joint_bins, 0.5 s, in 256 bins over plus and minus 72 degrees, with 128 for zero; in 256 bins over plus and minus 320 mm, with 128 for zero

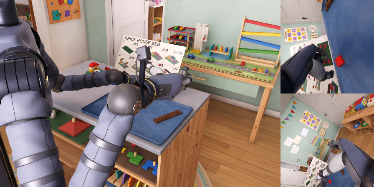R joints 0 38 30 141 73 -60 95, 443 -242 1174, 40 92 3, 90 -39 -19, 96, tips 15 -12 123, 21 106 124, 4 106 125, -13 107 122, -28 104 102. L joints 18 26 -35 109 -18 -76 -4, 570 253 840, 33 70 -64, -90 43 0, 30, tips 15 -16 124, 15 -78 125, 7 -44 74, -10 -40 66, -21 -39 60. Torso joints 681. Base. Camera 123 -782 1421, 36 80 -47, 92 -40 2

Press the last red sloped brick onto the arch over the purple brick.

128 128 128 128 128 128 128 255 128 128 128 128 128 128 128 128 128 128 128 128 128 128 128 123 127 127 119 122 139 135 79 128 128 128 128 128 128 128 128 128 128 128 128 128 128 128 128 128 128 128
